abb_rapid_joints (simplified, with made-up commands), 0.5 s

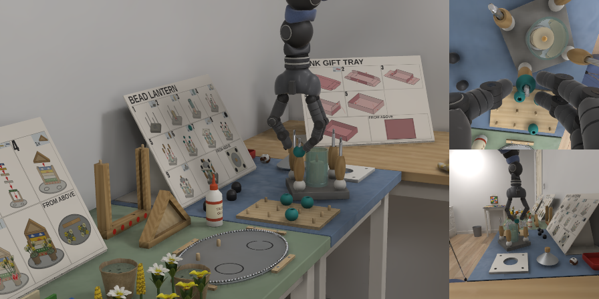R joints -24 118 10 119 -64 15 -28, 569 -566 144, -2 1 -100, -93 37 2, 30, tips 0 -27 176, 15 25 178, -15 26 178. Torso joints 642. Base. Camera 729 1198 538, 1 -97 -23, -100 -1 -2
MoveAbsJ [-23.9,118.0,10.0,118.9,-64.0,15.1,-27.8], v10, fine, tool0;
g_MoveTo 29.7;
Set_thumb [0.0,-26.8,176.3];
Set_index [15.2,24.9,177.5];
Set_middle [-15.2,25.9,178.1];
Set_torso [642.2];
Set_base [0.0,0.0,0.0];

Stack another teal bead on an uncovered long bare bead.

MoveAbsJ [-27.6,121.6,15.2,122.1,-61.7,15.3,-20.7], v150, fine, tool0;
g_MoveTo 30.6;
Set_thumb [0.0,-27.5,176.2];
Set_index [15.2,25.6,177.5];
Set_middle [-15.2,25.2,178.0];
